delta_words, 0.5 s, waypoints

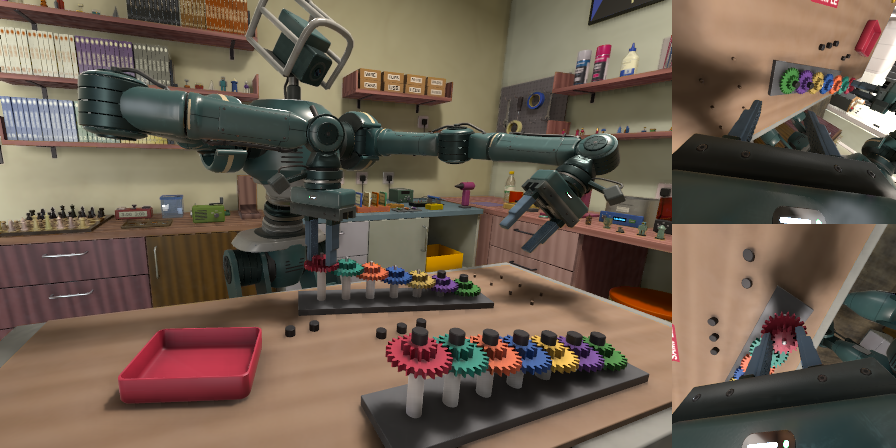R -22 175 555, 0 100 1, -79 0 62, 32. L 357 142 612, -67 74 -9, -74 -67 -8, 60. Base. Camera 278, 0 20 98, 100 -2 0

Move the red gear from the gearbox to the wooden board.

R left 1 up 35 near 7 close 32 L right 0 tipaway 0 B500500500
